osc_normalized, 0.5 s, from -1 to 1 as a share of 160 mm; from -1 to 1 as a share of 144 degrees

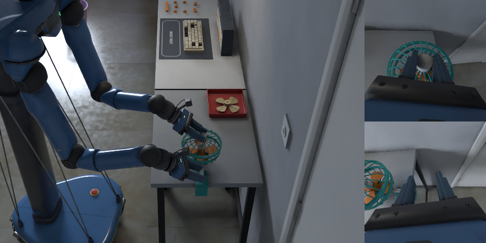R 661 -220 920, 78 25 -57, 30 -95 0, 45. L 648 -14 923, 83 -9 -55, -10 -99 0, 34. Camera 730 -1404 2251, -9 74 -67, 99 13 1

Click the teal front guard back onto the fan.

[0.000, 0.000, 0.000, 0.000, 0.000, 0.000, 0.05, 0.003, -0.005, -0.183, 0.002, 0.000, 0.000, 0.49]
